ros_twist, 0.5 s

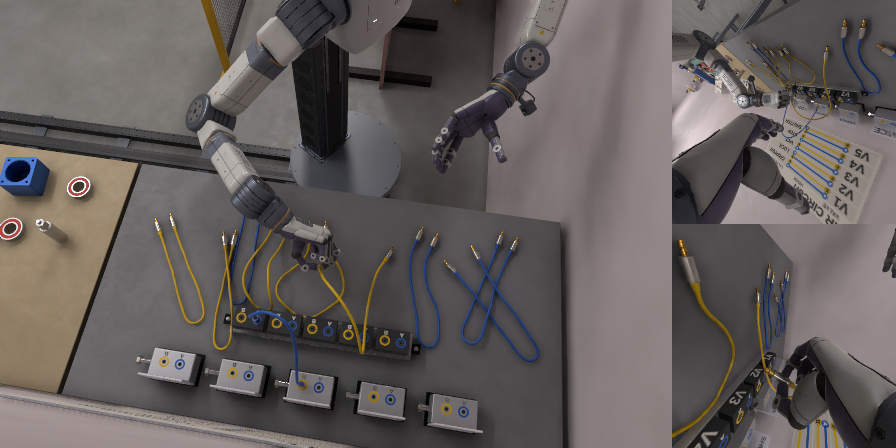R 427 -566 127, 67 -45 -59, 57 82 2, 1, tips 18 35 106, 19 58 108, 6 45 63, -10 43 56, -22 42 51. L 540 -250 330, 55 -84 2, 71 48 52, 96, tips 15 12 123, 21 -106 124, 4 -106 125, -13 -107 122, -28 -104 102. Base. Camera 680 -779 1184, -27 28 -92, 74 67 -1

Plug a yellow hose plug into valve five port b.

right_twist: {linear: {x: -0.057, y: -0.160, z: 0.009}, angular: {x: -0.28, y: -0.33, z: 0.00}}
right_gripper: {position: 0.000}
right_thumb: {thumb_x: 0.000, thumb_y: 0.000, thumb_z: 0.000}
right_index: {index_x: 0.000, index_y: 0.000, index_z: 0.000}
right_middle: {middle_x: 0.000, middle_y: 0.000, middle_z: 0.000}
right_ring: {ring_x: 0.000, ring_y: 0.000, ring_z: 0.000}
right_little: {little_x: 0.000, little_y: 0.000, little_z: 0.000}
left_twist: {linear: {x: 0.000, y: 0.000, z: 0.000}, angular: {x: 0.00, y: 0.00, z: 0.00}}
left_gripper: {position: 0.096}
left_thumb: {thumb_x: 0.000, thumb_y: 0.000, thumb_z: 0.000}
left_index: {index_x: 0.000, index_y: 0.000, index_z: 0.000}
left_middle: {middle_x: 0.000, middle_y: 0.000, middle_z: 0.000}
left_ring: {ring_x: 0.000, ring_y: 0.000, ring_z: 0.000}
left_little: {little_x: 0.000, little_y: 0.000, little_z: 0.000}
cmd_vel: {linear: {x: 0.000, y: 0.000}, angular: {z: 0.000}}
